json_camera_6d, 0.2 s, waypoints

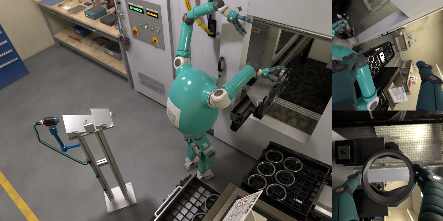R 884 -273 1960, 94 15 -30, -11 -70 -70, 111, tips 0 -64 146, 12 63 147, -12 66 147. L 512 -522 1607, 75 65 -10, 0 -15 -99, 126, tips 0 75 145, 12 -74 147, -12 -74 147. Base. Camera 2363, -9 -69 -72
{"right": {"position": [0.884, -0.273, 1.960], "rotation": [0.313, -0.697, 0.645, -0.114, -0.702, -0.703], "gripper": 0.111, "thumb": [0.000, -0.064, 0.146], "index": [0.012, 0.063, 0.147], "middle": [-0.012, 0.066, 0.147]}, "left": {"position": [0.512, -0.522, 1.607], "rotation": [0.659, -0.744, 0.115, 0.004, -0.150, -0.989], "gripper": 0.126, "thumb": [0.000, 0.075, 0.145], "index": [0.012, -0.074, 0.147], "middle": [-0.012, -0.074, 0.147]}, "base": [0.000, 0.000, 0.000]}

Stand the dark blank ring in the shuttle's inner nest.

{"right": {"position": [0.887, -0.268, 1.964], "rotation": [0.314, -0.693, 0.649, -0.105, -0.705, -0.701], "gripper": 0.097, "thumb": [0.000, -0.024, 0.146], "index": [0.012, 0.032, 0.149], "middle": [-0.012, 0.031, 0.149]}, "left": {"position": [0.514, -0.522, 1.607], "rotation": [0.659, -0.743, 0.116, 0.005, -0.150, -0.989], "gripper": 0.126, "thumb": [0.000, 0.075, 0.145], "index": [0.012, -0.073, 0.147], "middle": [-0.012, -0.074, 0.147]}, "base": [0.000, 0.000, 0.000]}
